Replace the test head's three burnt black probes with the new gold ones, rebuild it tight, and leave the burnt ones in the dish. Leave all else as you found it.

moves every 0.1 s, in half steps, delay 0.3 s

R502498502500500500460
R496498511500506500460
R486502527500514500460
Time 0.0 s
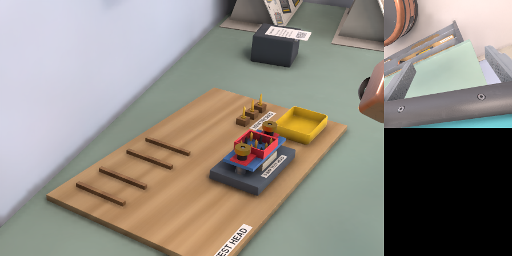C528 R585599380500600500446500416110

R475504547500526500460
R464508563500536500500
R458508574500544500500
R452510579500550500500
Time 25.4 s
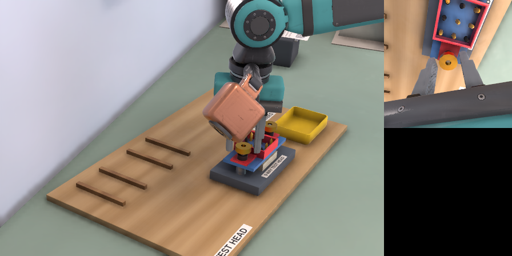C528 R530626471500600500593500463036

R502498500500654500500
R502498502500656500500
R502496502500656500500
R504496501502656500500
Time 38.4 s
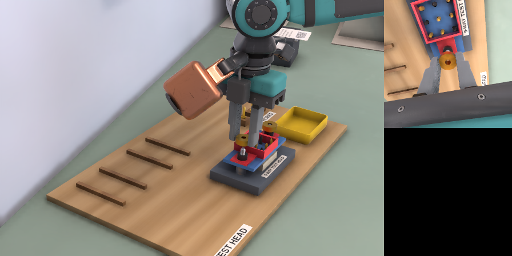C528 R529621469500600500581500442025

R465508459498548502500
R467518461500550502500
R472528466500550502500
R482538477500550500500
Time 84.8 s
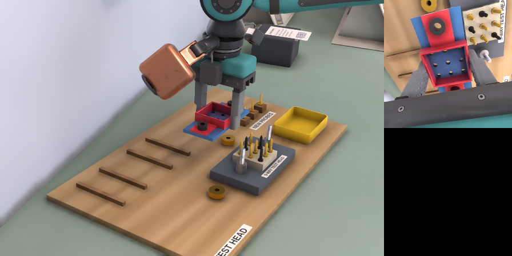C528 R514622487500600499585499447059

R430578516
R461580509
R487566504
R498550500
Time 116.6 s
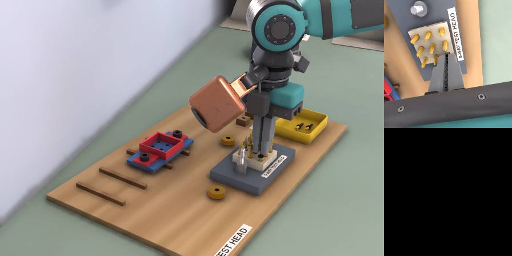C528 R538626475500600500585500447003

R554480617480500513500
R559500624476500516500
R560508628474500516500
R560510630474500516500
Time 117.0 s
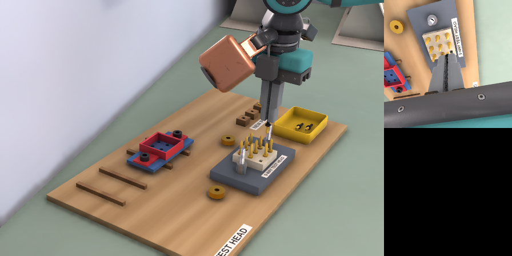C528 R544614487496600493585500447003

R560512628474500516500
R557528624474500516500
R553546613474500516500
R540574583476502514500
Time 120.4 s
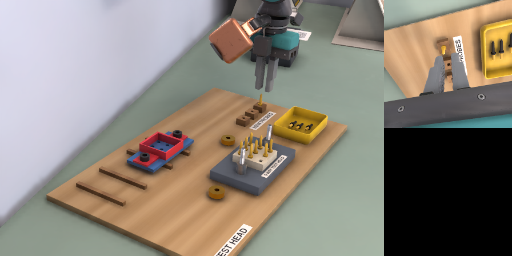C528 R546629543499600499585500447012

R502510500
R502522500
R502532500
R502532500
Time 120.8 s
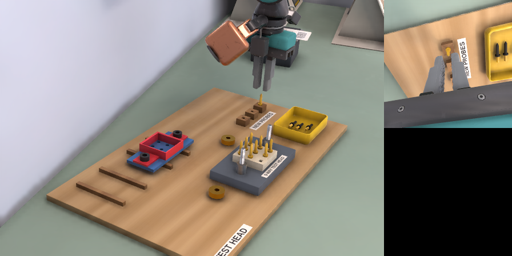C528 R546629544500600500585500447012

R502526500
R502518500
R502510500
hold
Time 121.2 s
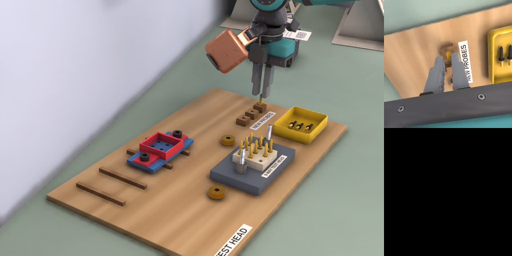C528 R546634544500600500585500447012

hold
R502498500500500500488
hold
hold
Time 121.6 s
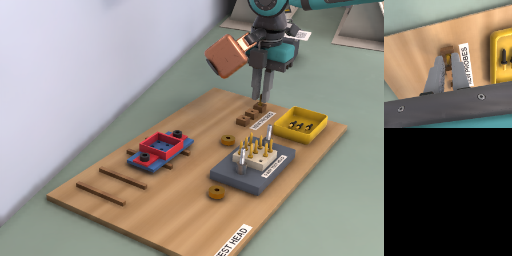C528 R546636544500600500585500447012

hold
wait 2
R502482500
R502462500
R502428498
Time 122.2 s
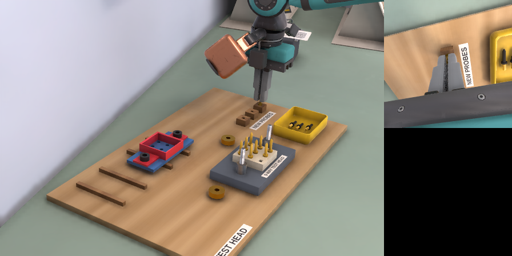C528 R546636544500600500585500447003

R500404490
R497398460
R494408426
R490434392
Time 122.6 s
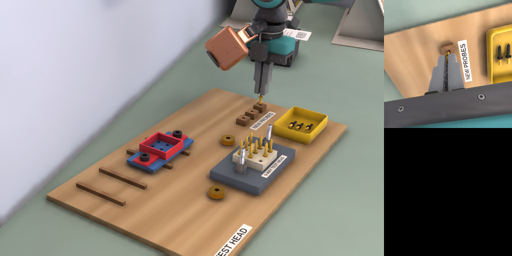C528 R546628544500600500585500447003

R489460372
R487480362
R488492356
R488500356
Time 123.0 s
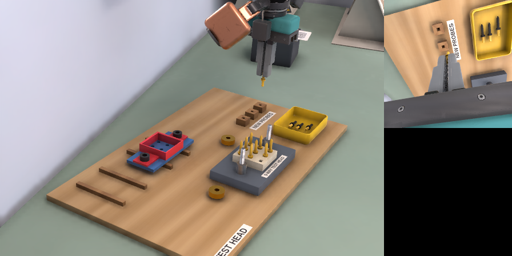C528 R544616531500600501585500447003

R488502354
R488502356
R488502356
R488502356498498500500
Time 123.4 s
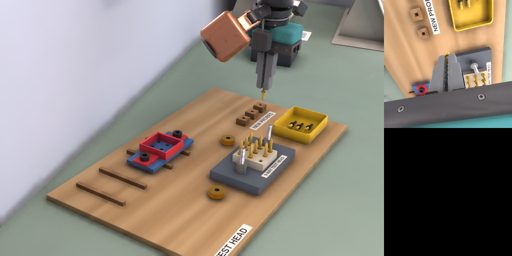C528 R542616509500600501585500447003

R487502362
R490502382
R493500408
R497500444
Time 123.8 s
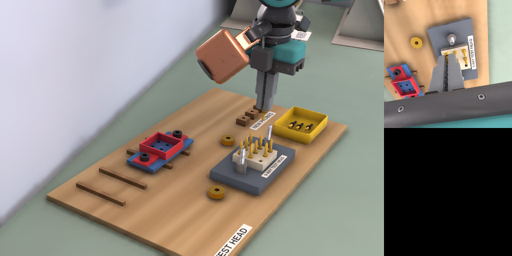C528 R540616487500600501585500447003

R499498470
hold
hold
hold
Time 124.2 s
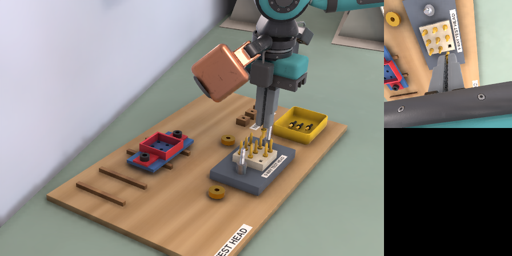C528 R538617475500600500585500448003

hold
R502498502
hold
R503498504
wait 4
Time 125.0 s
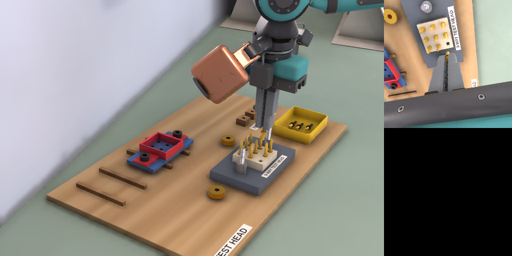C528 R538617475500600500585500448003

R504518501
R504538501
R504556501
R502558502
R502552502
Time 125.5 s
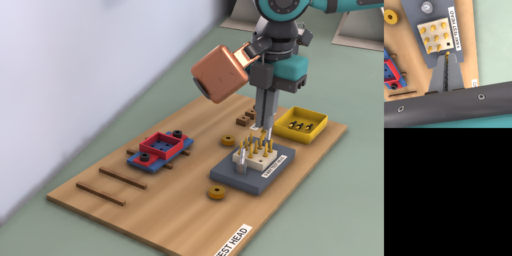C528 R538618475500600500585500448003

R502544502
R502538500
R502532500
R502524500
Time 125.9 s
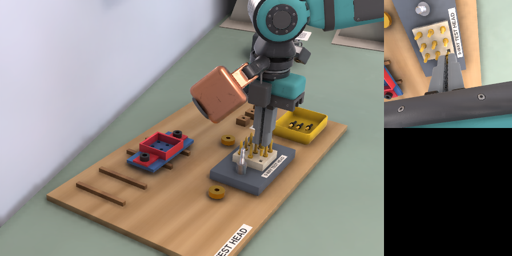C528 R538627475500600500585500448003

R502516502
hold
hold
R502504502
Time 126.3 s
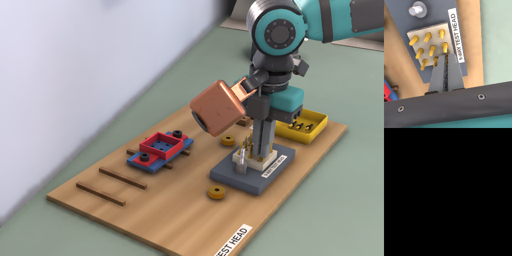C528 R538631475500600500585500448004

R502500502500500500510
R502500502500500500506
hold
hold
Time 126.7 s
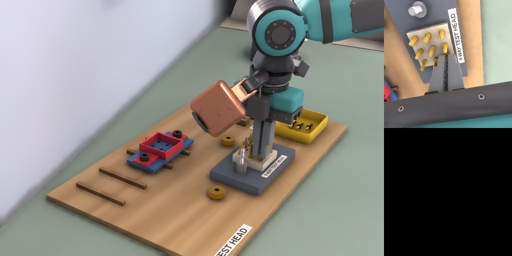C528 R538631475500600500585500448013

hold
hold
hold
hold
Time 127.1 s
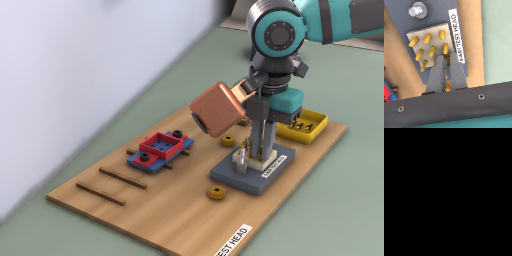C528 R538631475500600500585500448009

hold
R502496500
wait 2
R504480499
R500462500
R485440507
R462430514
R427444526
R400468535
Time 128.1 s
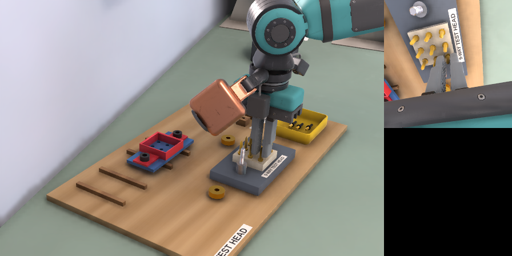C528 R538628475500600500585500448009

R381490542
R374502545500502500540
R374506547500500500540
R374508545500500502540
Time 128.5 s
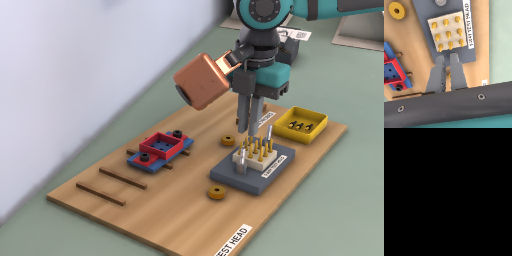C528 R527621479500600500585500448009

R380522544502500502529
R389536541
R420548530
R450548518
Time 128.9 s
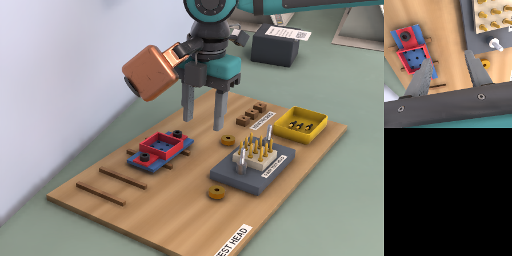C528 R508622486500600499585499447069

R479534510
hold
R500506502
hold
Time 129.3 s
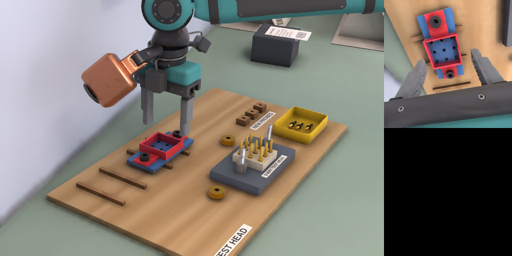C528 R495629490500600500585500447070

hold
hold
R502512500
R502528500
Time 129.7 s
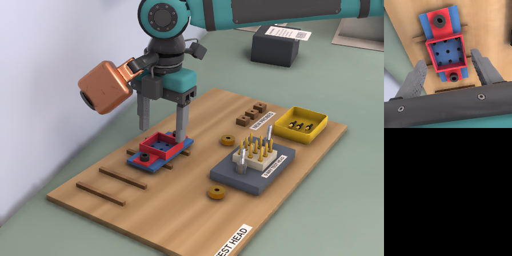C528 R494631491500600500585500447070

R500544500
R500550500
R502540500
R502528502
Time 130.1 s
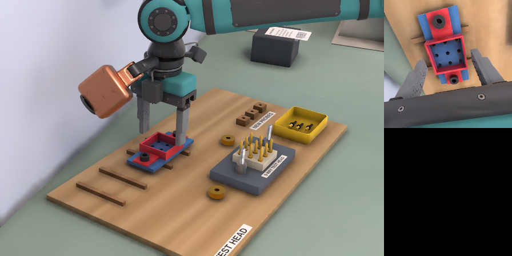C528 R494634490500600500585500447070

hold
R502504502
hold
R504498499498500500460
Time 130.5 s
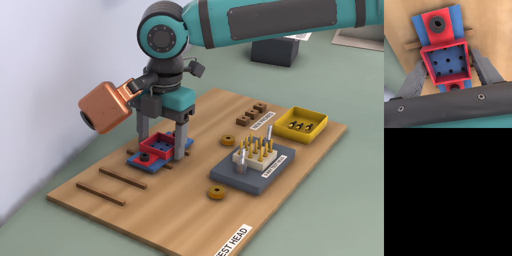C528 R494640490500600500585500447070

R504498499498500500460
R502498500500500500460
R502498500500500500490
R502498500500500500490
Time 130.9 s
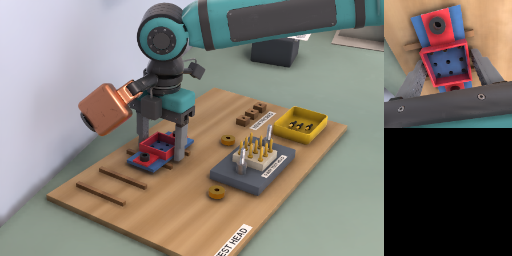C528 R494640490500600500585500447059

R502498502500500500490
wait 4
R502486500
R502472500
R502450500
R506430499
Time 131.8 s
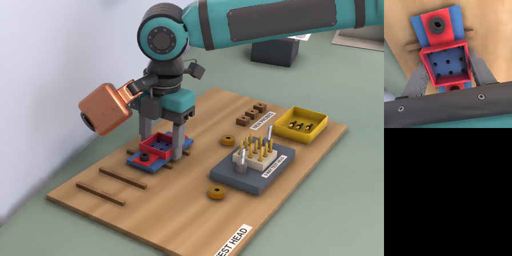C528 R494640490500600500585500447059

R524414496
R545408492
R577418487
R602440481
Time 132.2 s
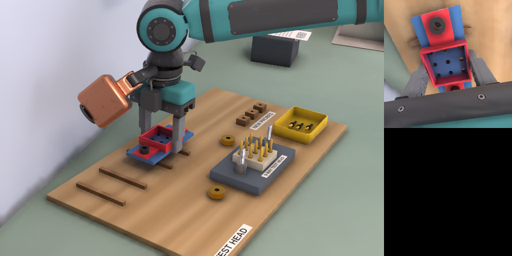C528 R494634490500600500585500447059

R620464478
R628480477
R630488476
R628490475
